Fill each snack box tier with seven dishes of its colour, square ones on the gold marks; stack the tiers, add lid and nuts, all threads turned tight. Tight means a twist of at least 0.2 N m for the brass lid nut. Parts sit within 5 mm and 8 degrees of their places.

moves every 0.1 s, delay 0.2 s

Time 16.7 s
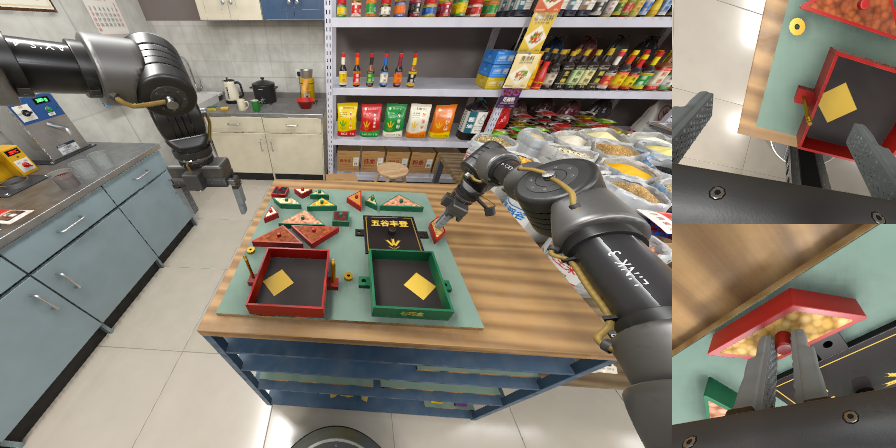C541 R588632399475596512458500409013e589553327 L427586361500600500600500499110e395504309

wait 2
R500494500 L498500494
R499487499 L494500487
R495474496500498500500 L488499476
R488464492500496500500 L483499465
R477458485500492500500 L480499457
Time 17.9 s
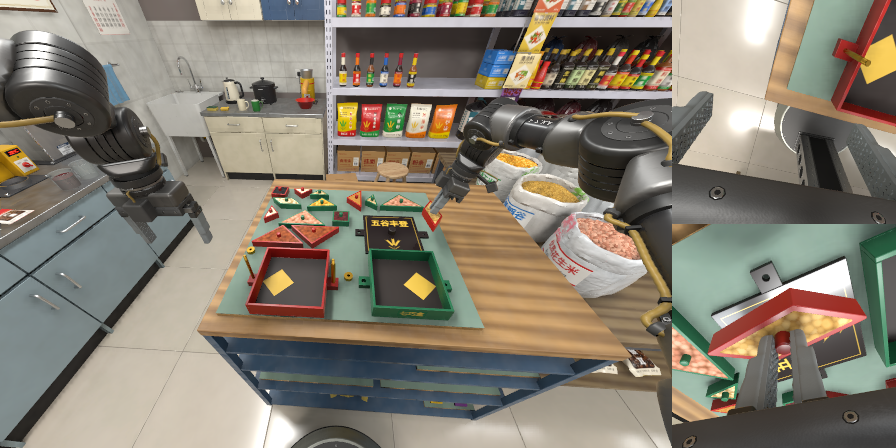C541 R571607389474596506479500402012e595532322 L414586335500600501600500499110e374503292

R450490469499481501500 L487500472e482506478
R450497469499480501500 L492500483
R450500470500480501500 L497500492
R451501470500480501500
R450501469499480500500
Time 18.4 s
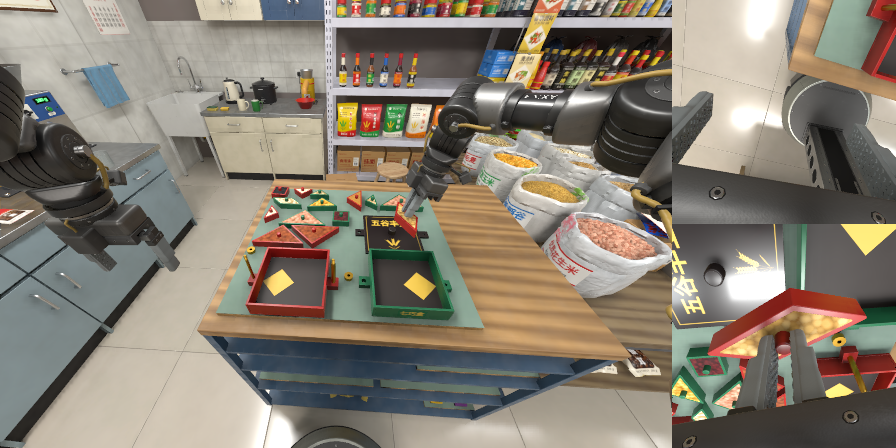C541 R545599373473596496515500401012e592520319 L407586319500600500600500499110e361507279

R450500469499481500500
R450499469500481500500
R451499469500481501500
R452500469499480501500
R452500470499481500500
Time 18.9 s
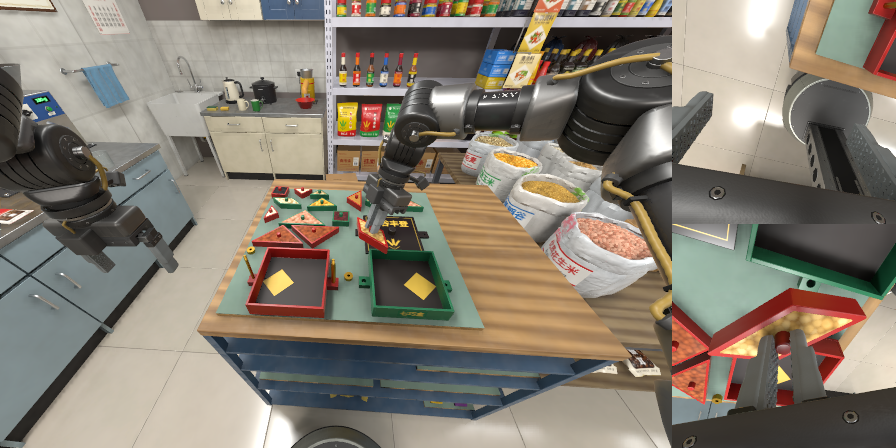C541 R518599357477596487549500413012e580517321 L407586319500600500600500499110e361507278

R451500470500481500500
R451500469500481500500 L500500500
R452505470500481500500
R452512470500481501500
R457522473500482501500
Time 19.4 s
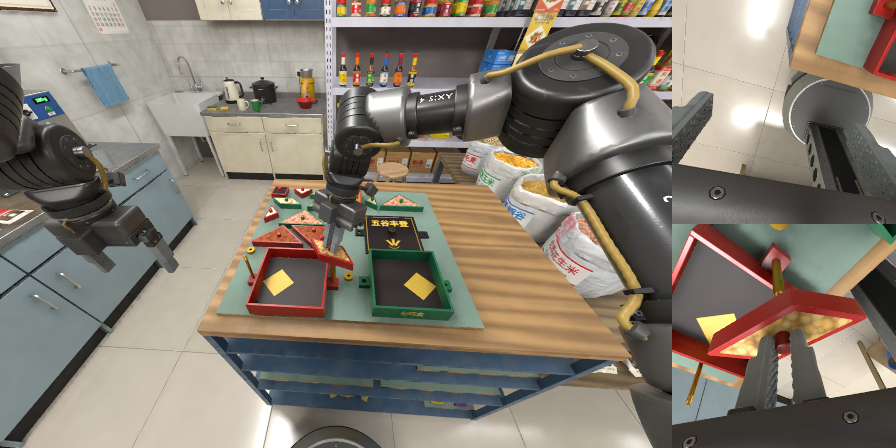C541 R495599343482596480574500433012e560515322 L407586319500600500600500499110e361507278

R464530477500485500500
R474533484500490500500
R484530491500494501500
R494522496500497501500
R499513499
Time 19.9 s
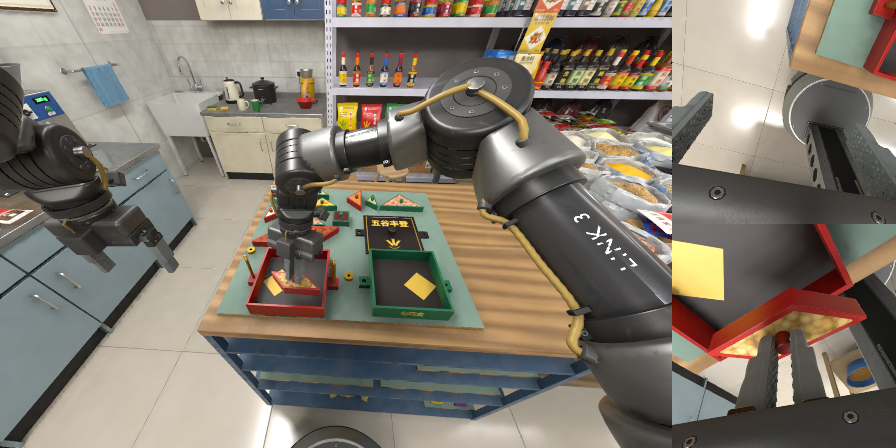C541 R473613329489596475591499458012e537522321 L407586319500600500600500499110e362507279

R501506500
hold
hold
hold
hold
